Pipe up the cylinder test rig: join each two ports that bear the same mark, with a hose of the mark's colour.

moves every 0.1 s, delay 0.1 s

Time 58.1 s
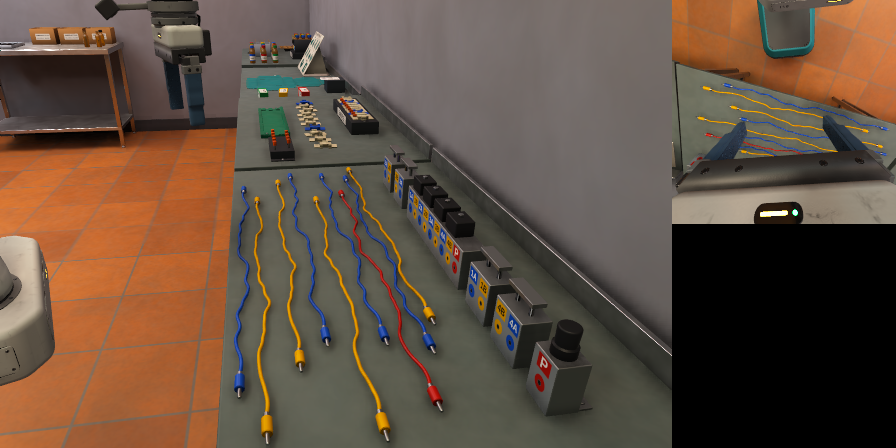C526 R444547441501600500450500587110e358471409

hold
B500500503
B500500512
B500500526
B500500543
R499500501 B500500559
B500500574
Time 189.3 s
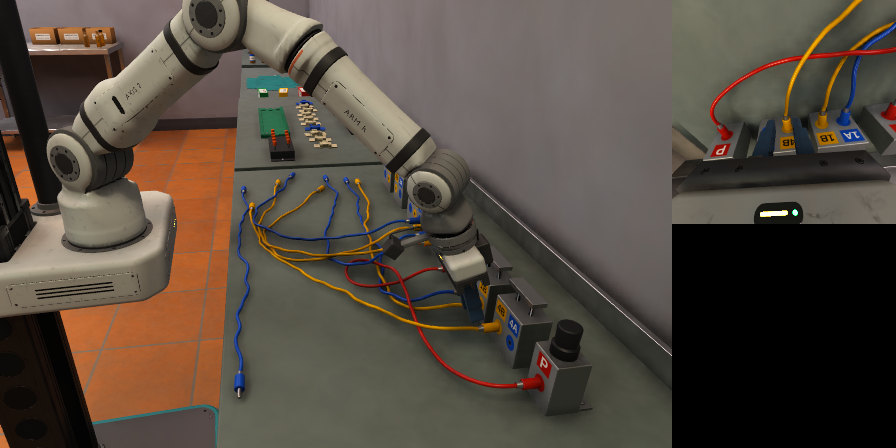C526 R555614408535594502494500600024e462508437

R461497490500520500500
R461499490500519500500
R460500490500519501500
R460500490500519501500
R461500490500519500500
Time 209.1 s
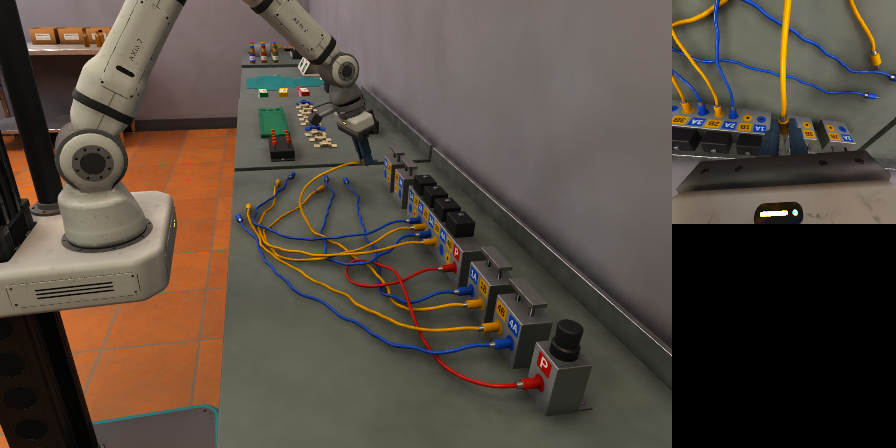C526 R521597532531594514460500592013e437485490

R508523467500520500500
R510533473499516500500
R515541480499508500500
R520542487
R524536494
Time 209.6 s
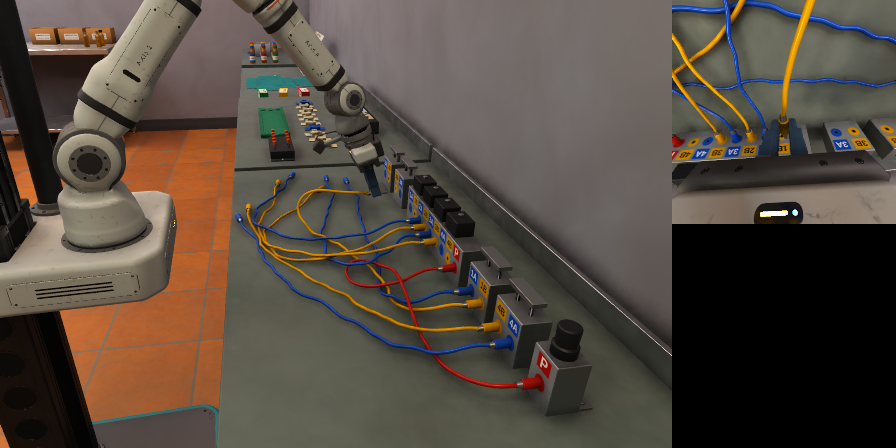C526 R527612518533594506484500599013e445490489

R525527500
R523519503500501499500
R519511503
R514505502
R508501501
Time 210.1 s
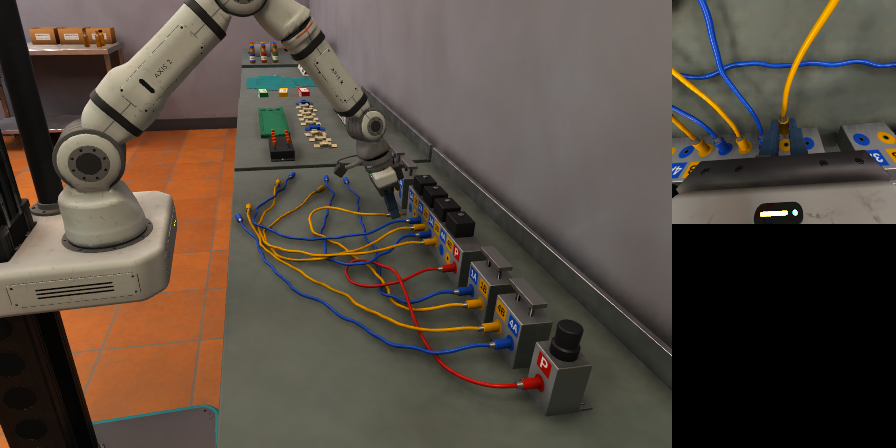C526 R538624518534594505485500599013e458501492

R503500500
R501499500500499500500
hold
hold
hold
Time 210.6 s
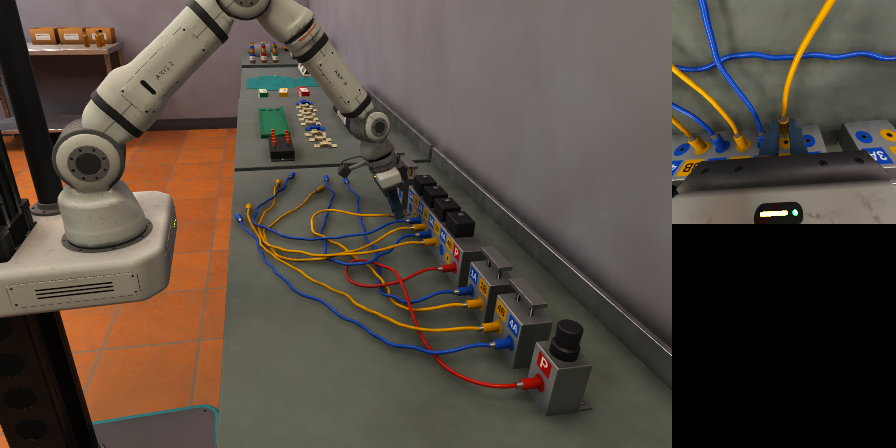C526 R540624518534594506484500599013e459503492

R502499501
R505499502
R509500502
R511500502
R512500501
R512499502
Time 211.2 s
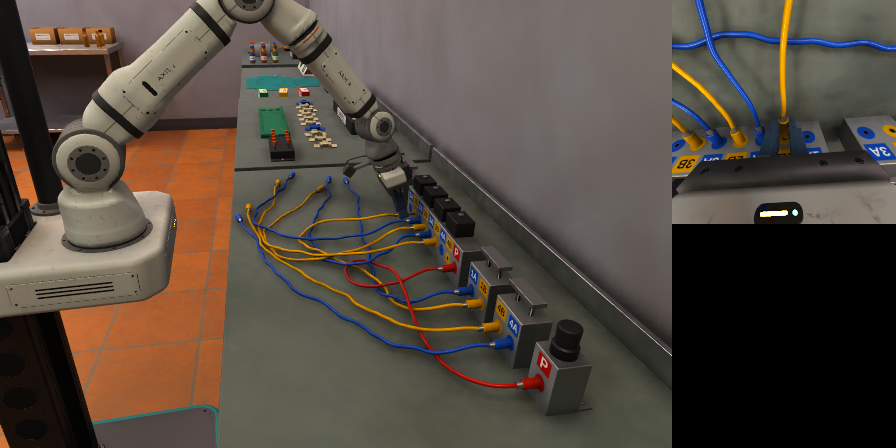C526 R543624519534594505484500599013e461504492

R513500503
R514500503
R517500503
R520500504
R517500503
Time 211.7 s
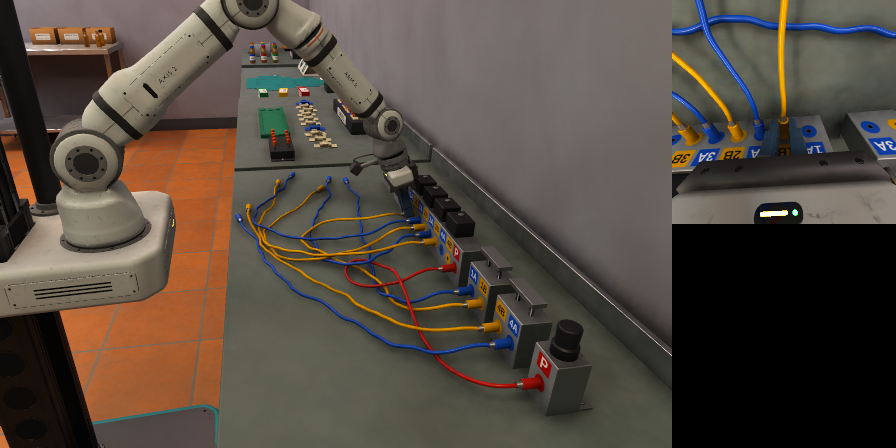C526 R547624519532595505484500599013e463507493

R518500503
hold
R517500503
R511500502
R505500501
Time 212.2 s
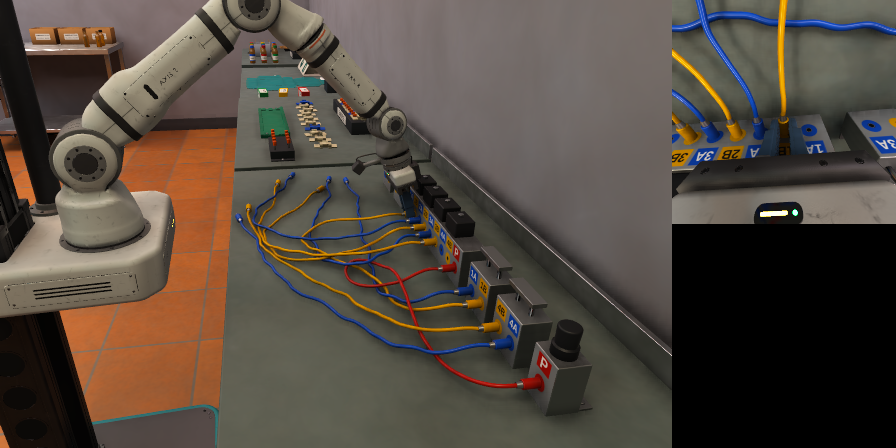C526 R547624519530595505484500599013e464508493

R501500501
R497500500
R497499500
hold
R497499500
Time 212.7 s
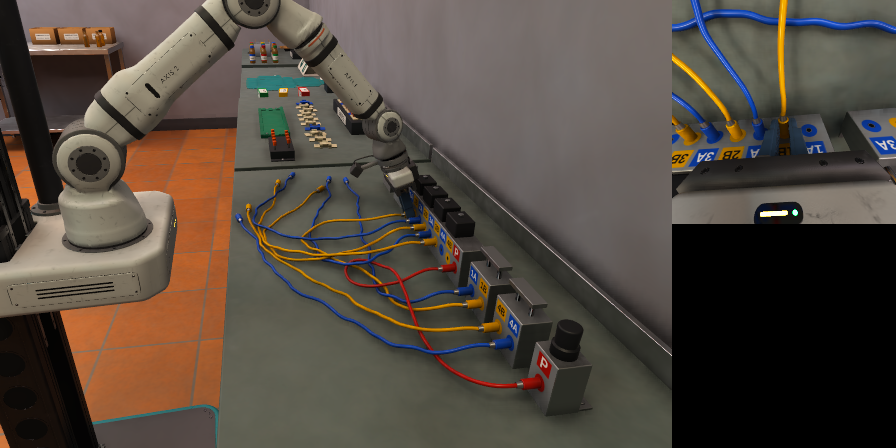C526 R547624519534594505484500599013e462506492

hold
R499499500
hold
hold
hold
R500499500
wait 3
R500499500500500500511
hold
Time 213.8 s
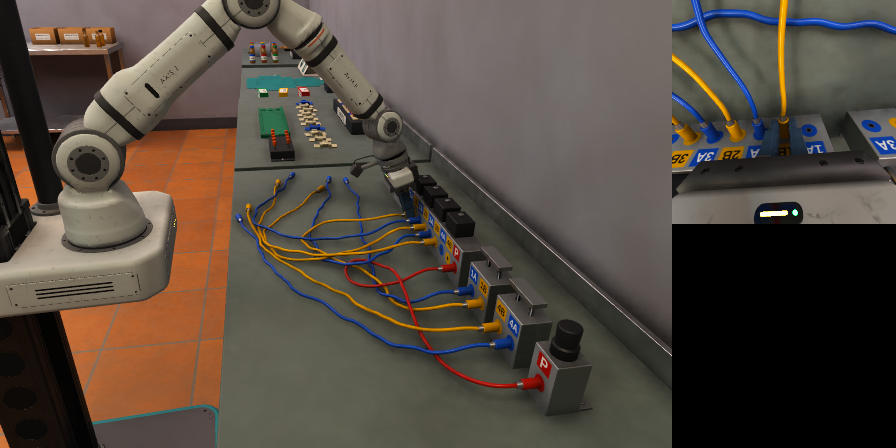C526 R547624519534594505484500599013e462506492

hold
hold
R499500500
R496496499
R492488499
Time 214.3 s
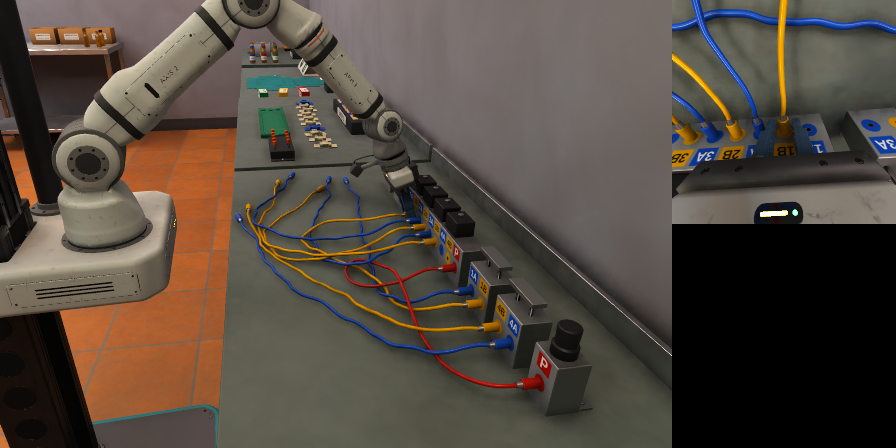C526 R547624519534594505484500599024e462506492

R487480502500498500500
R484475508500495500500
R483479516500490500500
R484485523500485500500
R485492528500482500500
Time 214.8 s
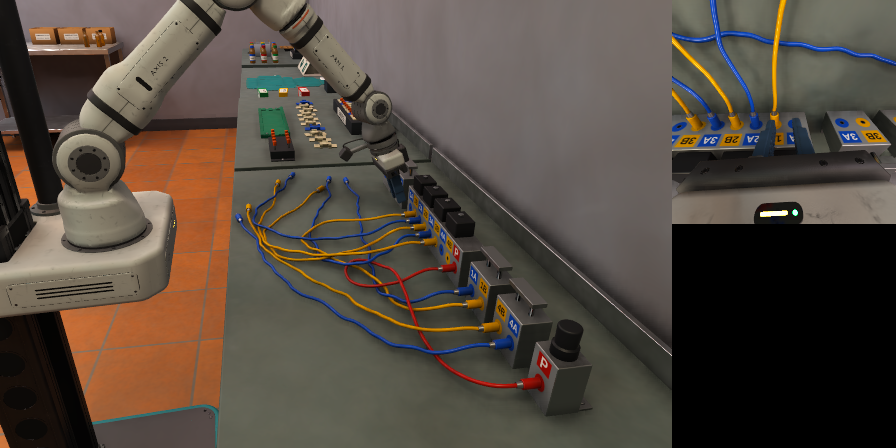C526 R539614523533594509474500597024e455499492

R486496531501481500500
R486498532501481500500
R486500532500481500500
R487500532500481500500
R487500532500481501500
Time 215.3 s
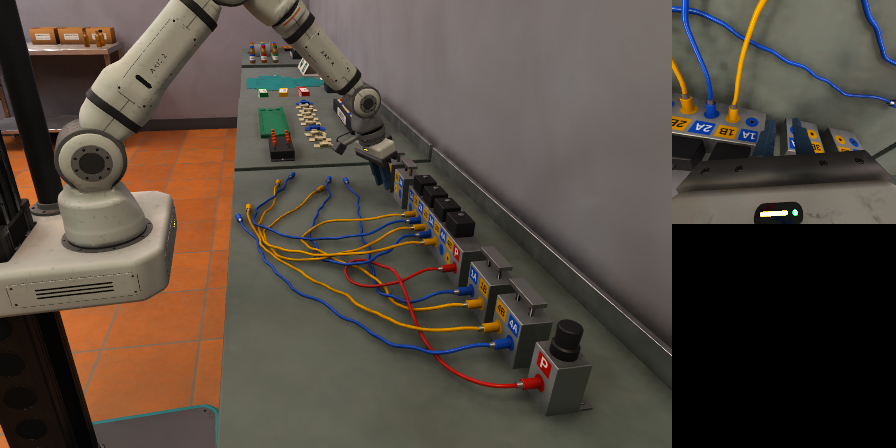C526 R532612539529594519443501582024e452497496

R487499531501481501500
R487500532501480500500
R487500531500480500500
R487500532500481500500
R487500531500481500500
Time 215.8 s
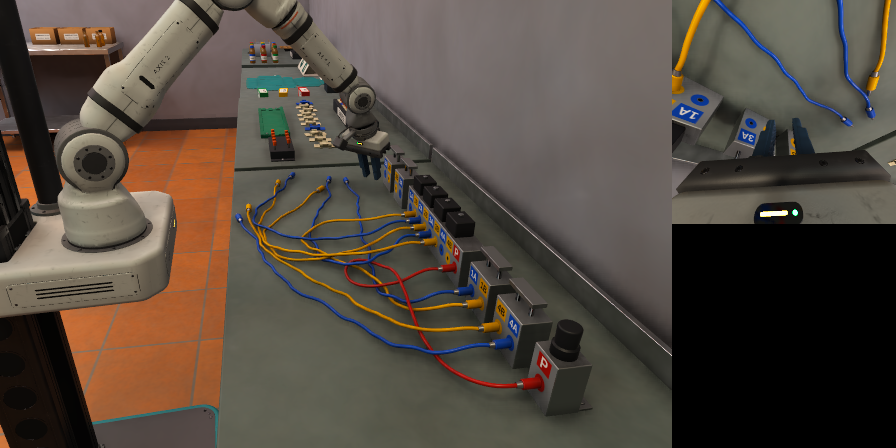C526 R525612556520594527419500558024e451499502

R487499531501481500500
R487499531501481500500
R487500532500481500500
R487501532500481500500
R486501532500481501500
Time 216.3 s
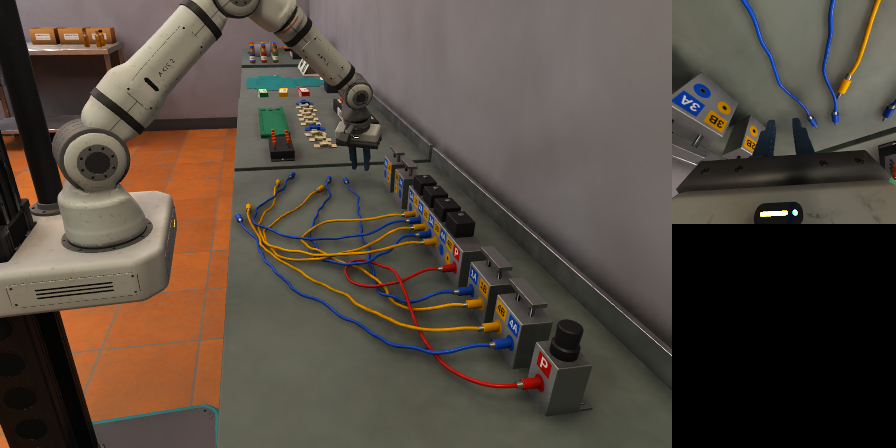C526 R518612572510594533404500527024e451503508

R487503530501481501500
R488504529501482500500
R489507526500484500500
R490508522500486500500
R493511517500488500500
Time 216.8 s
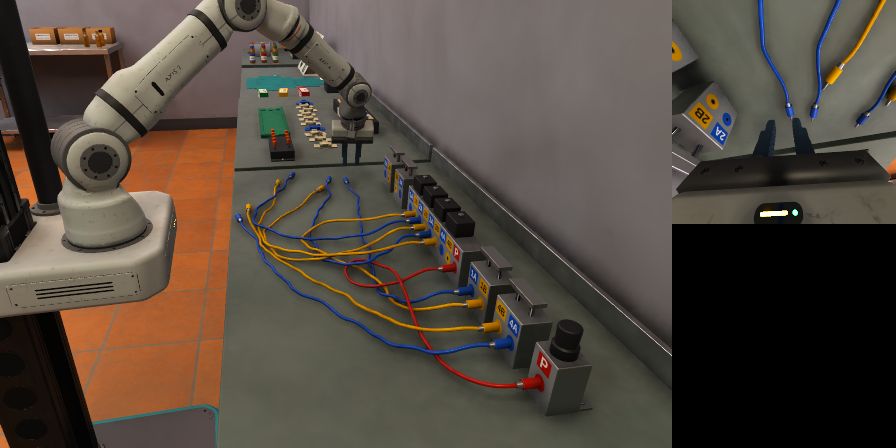C526 R512615587499594534400500496024e452509516

R495512513501490500500
R496512510501494500500
R497510507
R498506504
R499503501500500500500
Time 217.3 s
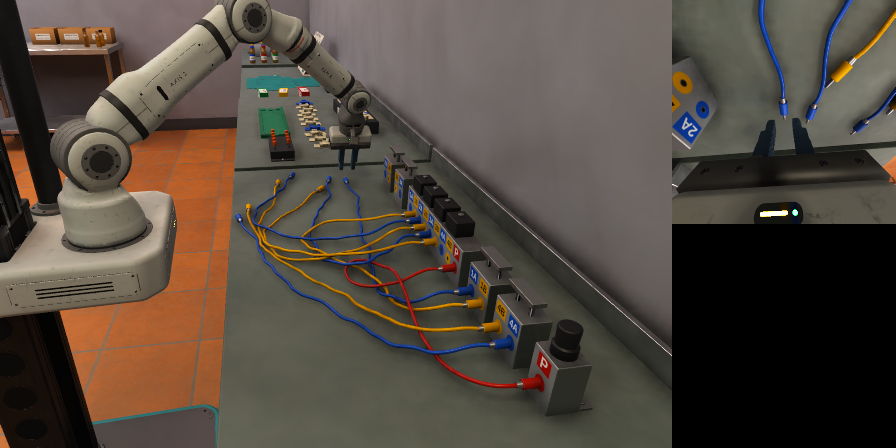C526 R510620593494594534401500484024e454515521

hold
hold
hold
R500507500
R499515500
R499520500
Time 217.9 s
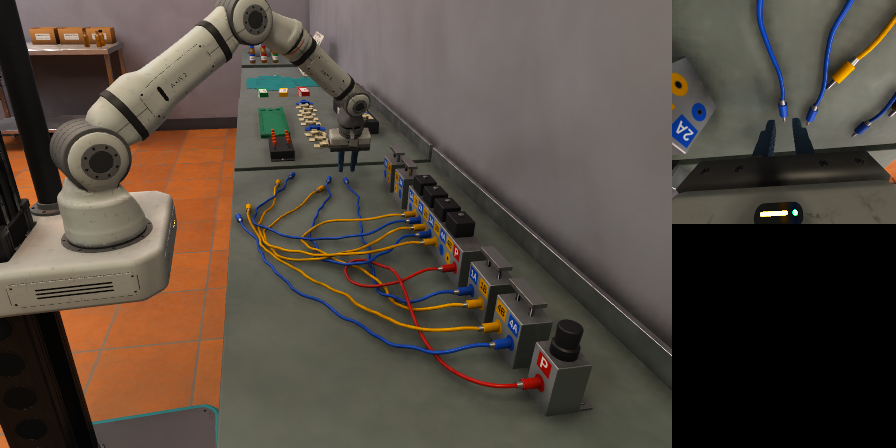C526 R510623593494594534401500484024e454516521

R500519500
R500516499
R500512499
hold
hold
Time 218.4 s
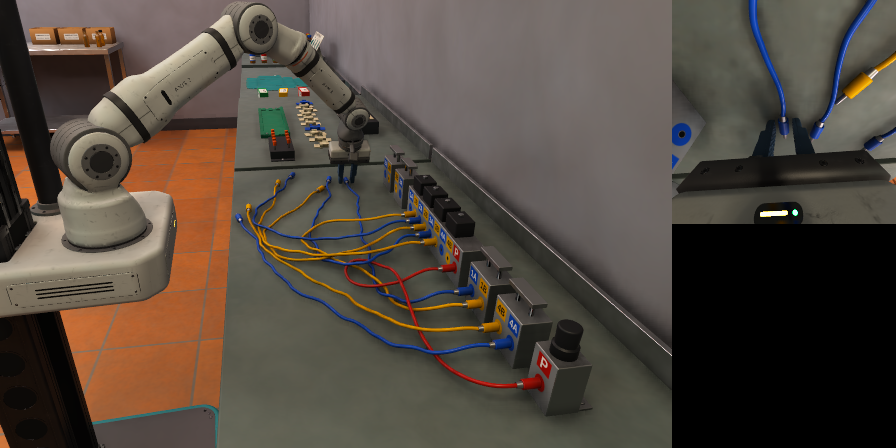C526 R510631593494594534401500484024e456521523

hold
R500500500500500500476
hold
hold
hold
hold
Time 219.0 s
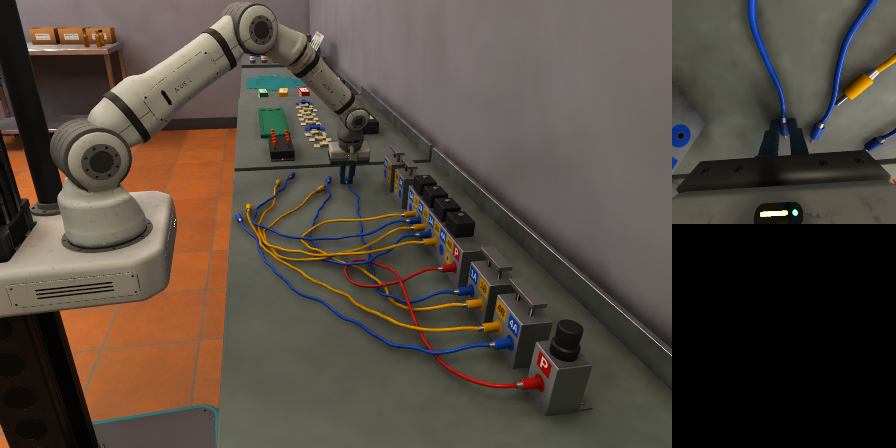C526 R510631593494594534401500484013e456521523

hold
R500495499
R500487498
R500478497500503500500
R501471496500509500500
R501467494499514500500
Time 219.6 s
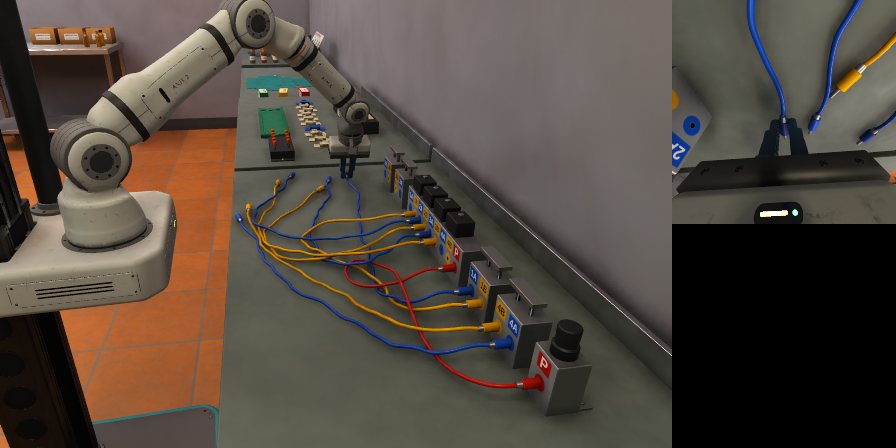C526 R510625592495594534401500487013e455518522

R502464491499518500500
R502465488500519500500
R503466485500520500500
R503469480500520500500
R504472476499520500500
